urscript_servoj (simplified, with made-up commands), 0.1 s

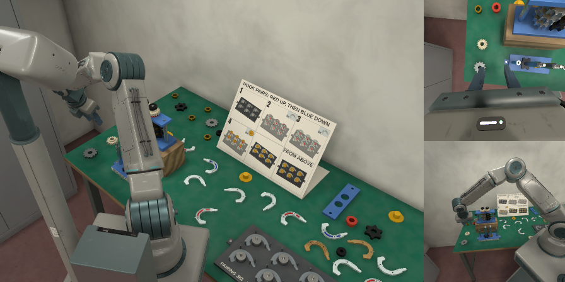R joints -22 42 36 89 -53 59 -80, 532 375 1034, 34 -13 -93, -36 -93 0, 41. Torso joints 589. Base. Camera -563 -286 1971, 74 15 -66, 19 -98 -1
servoj([-0.3819, 0.7399, 0.6302, 1.5513, -0.9295, 1.0377, -1.3948])
rq_move(159)
set_torso([0.589])
set_base([0.000, 0.000, 0.0000])

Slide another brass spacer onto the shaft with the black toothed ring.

servoj([-0.3830, 0.7375, 0.6307, 1.5541, -0.9294, 1.0379, -1.3924])
set_base([0.052, -0.001, -0.0573])
